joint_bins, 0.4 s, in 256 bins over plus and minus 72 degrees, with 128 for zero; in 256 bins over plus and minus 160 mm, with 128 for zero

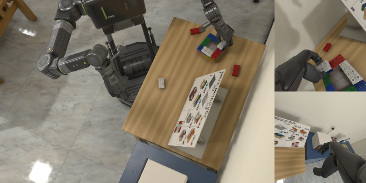R joints 96 28 -62 96 69 -96 46, 509 -81 448, 0 0 -100, 97 26 0, 54, tips 15 12 124, 23 81 125, 6 81 125, -10 40 66, -22 39 59. L joints -40 45 34 123 33 -65 38, 279 503 97, 0 -1 -100, -85 -52 0, 25, tips 15 -27 124, 24 -68 125, 6 -68 125, -10 -42 56, -22 -42 51. Torso joints 354. Base. Camera 1061 42 1801, -36 -4 -93, 27 95 -15

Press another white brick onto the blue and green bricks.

128 128 128 128 128 128 128 144 128 128 128 128 128 128 128 128 128 128 128 128 128 128 128 128 127 128 127 127 128 128 28 128 128 128 128 128 128 128 128 128 128 128 128 128 128 128 128 128 128 128
